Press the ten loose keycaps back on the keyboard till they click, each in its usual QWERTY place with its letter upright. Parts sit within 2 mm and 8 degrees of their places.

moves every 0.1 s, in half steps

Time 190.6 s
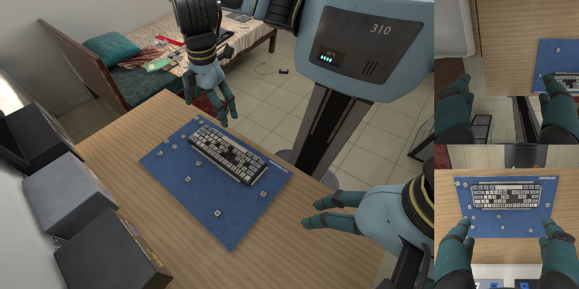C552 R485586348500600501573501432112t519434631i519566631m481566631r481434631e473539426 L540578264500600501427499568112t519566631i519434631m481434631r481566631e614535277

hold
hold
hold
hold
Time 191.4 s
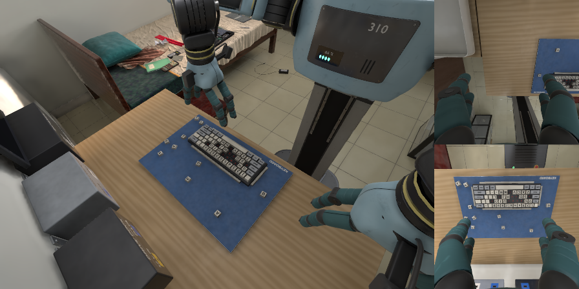C552 R484586350500600500573500432112t519434631i519566631m481566631r481434631e473539425 L539578266500600500427500568112t519566631i519434631m481434631r481566631e614535277

hold
hold
hold
hold
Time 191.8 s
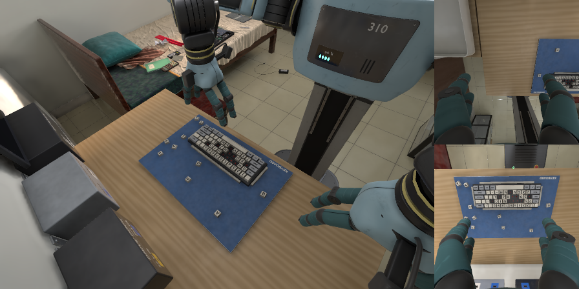C552 R484586350500600500573500432112t519434631i519566631m481566631r481434631e473539425 L539578266500600500427500568112t519566631i519434631m481434631r481566631e614535277

hold
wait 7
R497500502t500508500i500492500m500492500r500508500 L511498495
R492502503498500501500t500512500i500488500m500488500r500512500 L518498487
R482506503498502501500t500511500i500489500m500489500r500511500 L523498481
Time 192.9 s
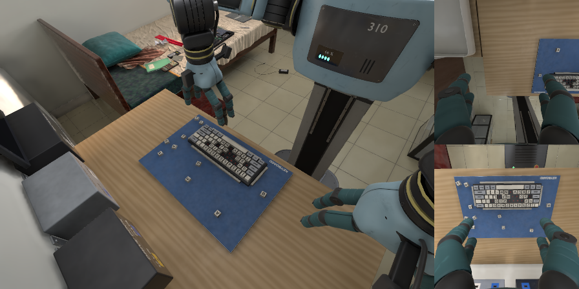C552 R484587350500600500573500432102t519441632i519559632m481559632r481441632e473539426 L540578265500600500427500568112t519566631i519434631m481434631r481566631e615535277

R475508503497502502500t500511499i500489499m500489499r500511499 L523500481
R466512505496502505500t500511499i500489499m500489499r500511499 L518500487
R459516505496502505500t500511494i500489496m500489496r500511496
R453520507496504505500t500514486i500488488m500488488r500512488
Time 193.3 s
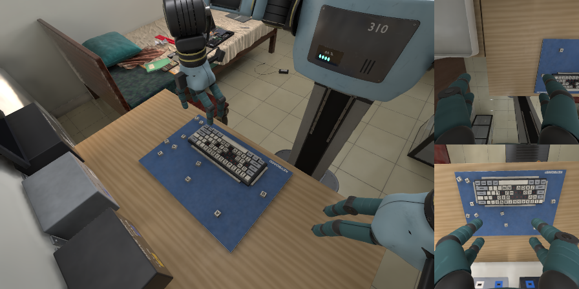C552 R479588350499600499572500431078t519454630i519548631m481548631r481452631e472541428 L543578263500600500427500568112t519566631i519434631m481434631r481566631e617536276

R451524508495504504500t500516483i500483482m500483482r500517482
R450528506494504505500t500513486i500485484m500485484r500515484
R450532506495504506500t500509490i500489488m500489488r500511488
R453534507495504506500t500508495i500491493m500491493r500509493
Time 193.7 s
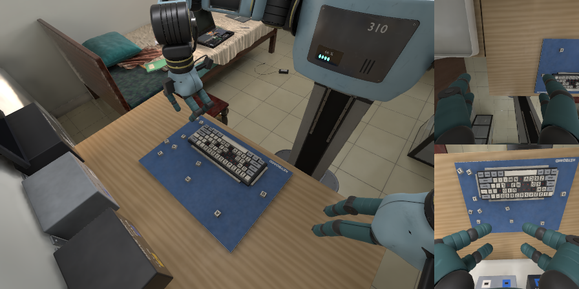C552 R471592351497600496571500430041t519472613i519530614m481530614r481470614e472543430 L543578263500600500427500568112t519566631i519434631m481434631r481566631e617536276

R453536507t500510498i500492496m500492496r500508496
R453538507496502505500t500510499i500490498m500490498r500510498
R452542505495502506500t500505500i500494499m500494499r500506499
R450542506495504506500t500503500i500495500m500495500r500505500
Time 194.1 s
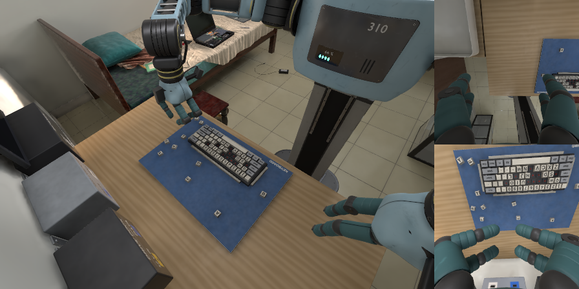C552 R462600352493600494570500428019t519484609i519519609m481519609r481481609e472546432 L543578263500600500427500568112t519566631i519434631m481434631r481566631e617536276

R450544506495504506500t500502499i500498499m500498499r500502499
R452544505495504506500t500505497i500493496m500493496r500507496
R453544507495504506500t500502499i500497499m500497499r500503499
R453544507495504506500t500504498i500494497m500494497r500506497
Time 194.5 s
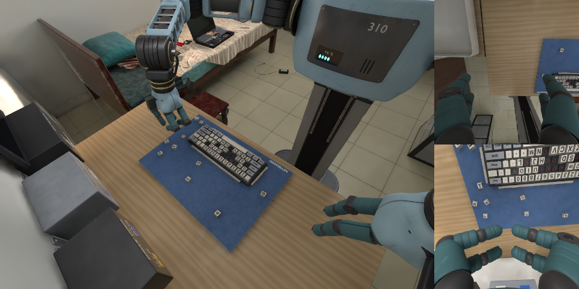C552 R453607353490599491568500427010t519487607i519514607m481514607r481486607e472549433 L543578263500600500427500568112t519566631i519434631m481434631r481566631e617536276

R451546508495504506500t500498502i500501502m500501502r500499502
R452546505t500497502i500502502m500502502r500498502
R452546505495502506500
R452544505495502506500
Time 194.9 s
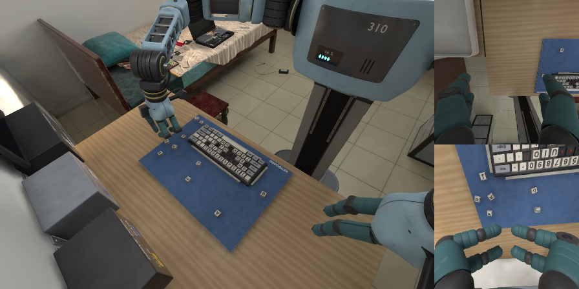C552 R446614353488599489567500426012t519486609i519514608m481514608r481486608e471552433 L543578263500600500427500568112t519566631i519434631m481434631r481566631e617536276

R453544507495504506500e499506496
R451544508495504506500e497508490
R453544507495504506500
R453546507495504506500
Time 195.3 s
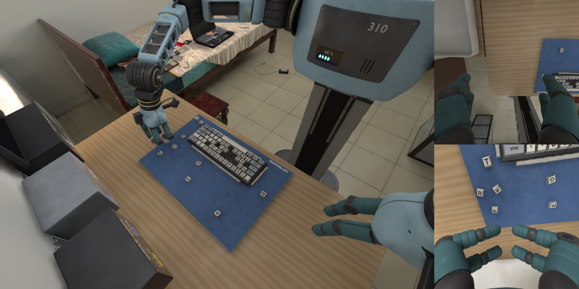C552 R436623354485598486565500424014t519485609i519515609m481515609r481485609e471554433 L543578263500600500427500568112t519566631i519434631m481434631r481566631e618536276

R456546504
R459546505496502505500
R464544504496502505500
R471544504
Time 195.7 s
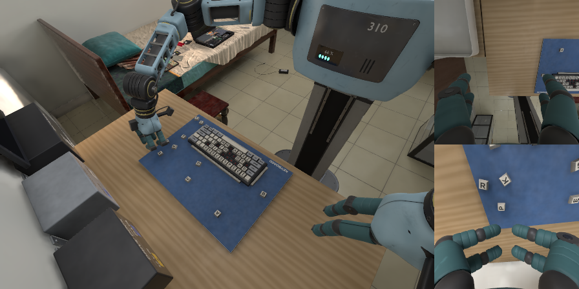C552 R429631355482597484564500423014t519485609i519515609m481515609r481485609e471557430 L543578263500600500427500568112t519566631i519434631m481434631r481566631e618536276

R478544504498502504500
R487544502
R494544502
R498540501
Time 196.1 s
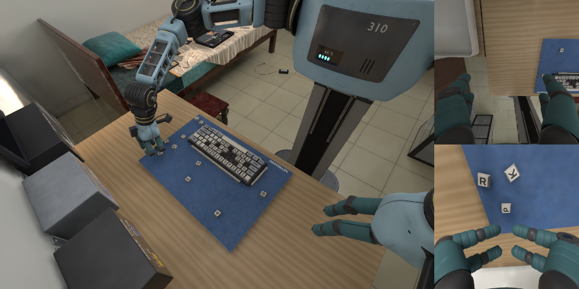C552 R425638355481597484564500423014t519485609i519515609m481515609r481485609e470560428 L543578263500600500427500568112t519566631i519434631m481434631r481566631e618536276

R503536500
R503526500
R504518502
hold
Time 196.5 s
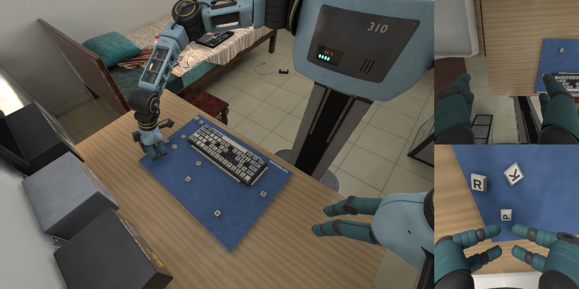C552 R425644355481597484564500423014t519485609i519515609m481515609r481485609e470562427 L543578263500600500427500568112t519566631i519434631m481434631r481566631e618536276

R501502502
hold
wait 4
R504496502 L506498501
hold
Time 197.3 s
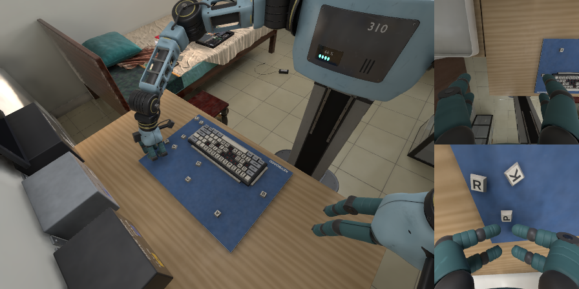C552 R425644355480597484564500423014t519485609i519515609m481515609r481485609e470562427 L543578263500600500427500568112t519566631i519434631m481434631r481566631e618536276

hold
L504498502
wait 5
R503508500498500501500t500501499i500498499m500498499r500502499
R504518502t500503498i500496498m500496498r500504498
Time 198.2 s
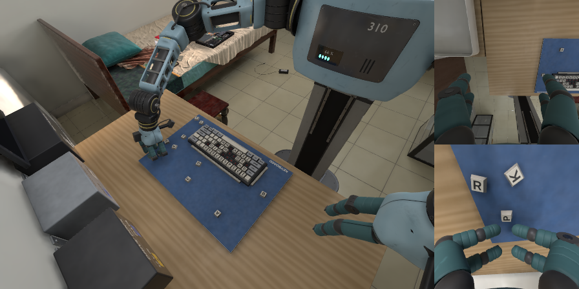C552 R425644355480597484564500423013t519485609i519515609m481515609r481485609e470562427 L543578263500600500427500568112t519566631i519434631m481434631r481566631e618536276

R504522502t500501500i500499500m500499500r500501500
R504520502t500502499i500497499m500497499r500503499
Rt500500501i500501501m500501501r500499501
Ri500501501m500501501r500499501
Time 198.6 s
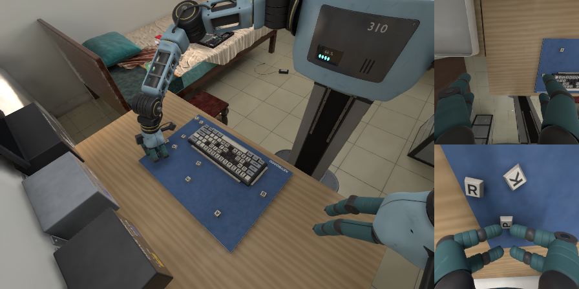C552 R426648355480597483564500423009t519487608i519512608m481512608r481488608e471563426 L543578263500600500427500568112t519566631i519434631m481434631r481566631e618536276

hold
Rt500505501i500496501m500496501r500504501
Rt500505500
Rt500505500i500495500m500495500r500505500
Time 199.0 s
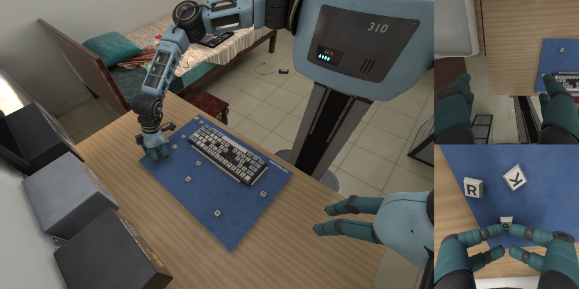C552 R426648355480597483564500423005t519490610i519511609m481510609r481490609e471563426 L543578263500600500427500568112t519566631i519434631m481434631r481566631e618536276

Rt500500499i500499500m500495500r500505500
Ri500500499m500495500r500505500
Rt500503498i500496498m500499499r500501499
Rt500504497i500494496m500497496r500503496
Rt500505497i500493495m500496495r500504495
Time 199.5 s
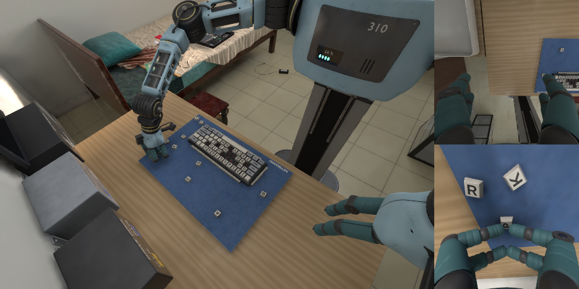C552 R426648355480597483564500423005t519490609i519511610m481506608r481494608e471563426 L543578263500600500427500568112t519566631i519434631m481434631r481566631e618536276

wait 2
Rm500497498r500503498
R501496502
R501490502
R504482499
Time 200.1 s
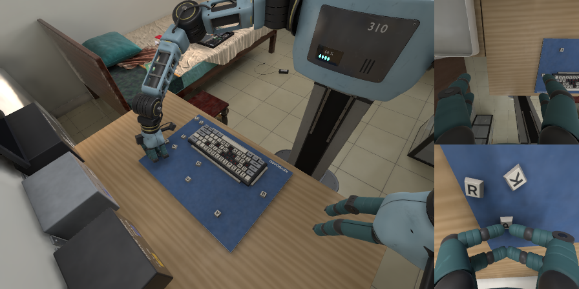C552 R426648355480597483564500423005t519490609i519511610m481506607r481494607e471563426 L543578263500600500427500568112t519566631i519434631m481434631r481566631e618536276

R517472500501488502500
R534464500501470502500
R563460502500442500500
R588464503500420500500
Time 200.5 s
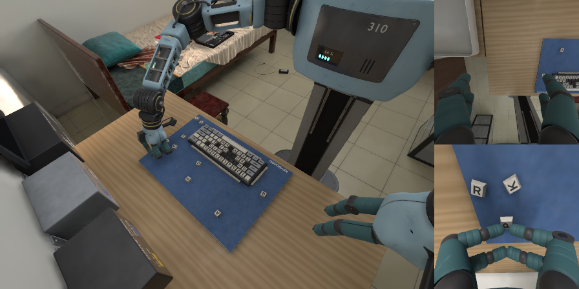C552 R430643355482597481574501432005t519490609i519511610m481506607r481494607e471561430 L543578263500600500427500568112t519566631i519434631m481434631r481566631e618536276

R611472504500402500500e509486553
R622484506500392500500e508490541
R629492508500386500500
R630498513502384499500
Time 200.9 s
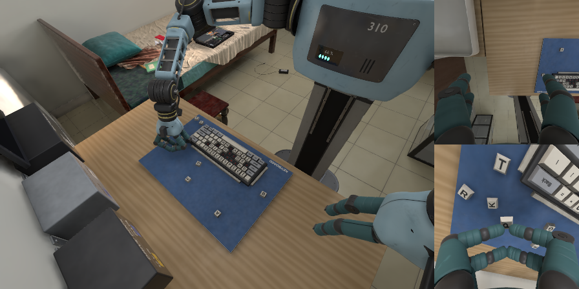C552 R449639356495597474599501484005t519490609i519511610m481506607r481494607e472559439 L543578263500600500427500568112t519566631i519434631m481434631r481566631e618536276

R629500515502384499500
R626502518502388499500
R617504519500396497500
R602504518500408497500
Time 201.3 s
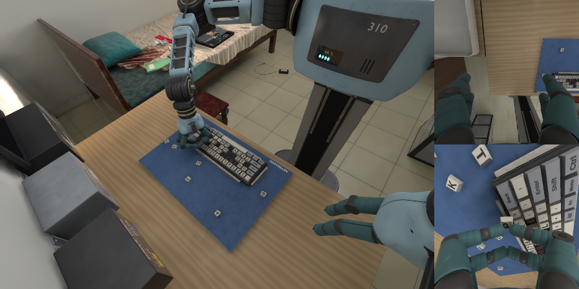C552 R470640358510597477589501546005t519490609i519511610m481506607r481494607e473560443 L543578263500600500427500568112t519566631i519434631m481434631r481566631e618536276

R577504514500432497500
R551504510499454498500
R527502507500476500500
hold
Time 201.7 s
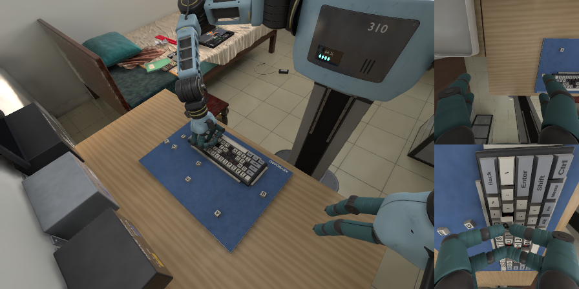C552 R480640360518597481569501572005t519490609i519511610m481506607r481494607e473561443 L543578263500600500427500568112t519566631i519434631m481434631r481566631e618536276

R504500502
hold
hold
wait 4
R501504502502500499500
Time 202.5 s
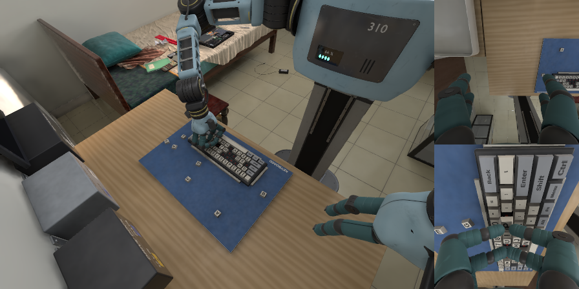C552 R480641361518597482568501573005t519490609i519511610m481506607r481494607e473561442 L543578263500600500427500568112t519566631i519434631m481434631r481566631e618536276

R501508502502502499500
R501512502
R501514502e496496488
R501512502e497494492
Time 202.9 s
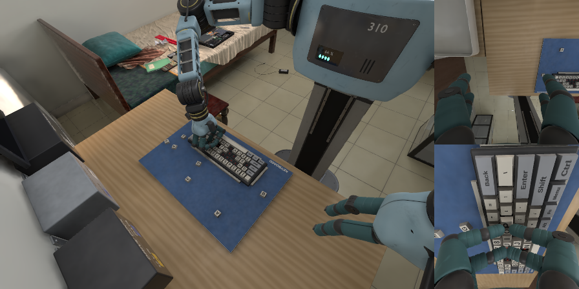C552 R480643361519597483569500572005t519490609i519511610m481506607r481494607e473561442 L543578263500600500427500568112t519566631i519434631m481434631r481566631e618536276

R501508502e498498494
hold
Rt500503498i500494495m500498498r500502498
Rt500501500i500498499m500499500r500501500
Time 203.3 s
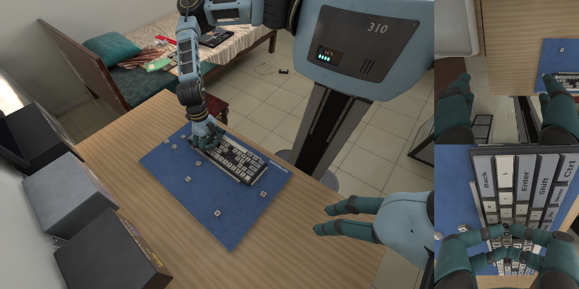C552 R480644361519597483569500572005t519490609i519511610m481506607r481494607e473561441 L543578263500600500427500568112t519566631i519434631m481434631r481566631e618536276

Rt500499500i500501500m500501500r500499500
Rt500497500i500503500m500502500r500498500
hold
Rt500499500i500501500m500504500r500496500
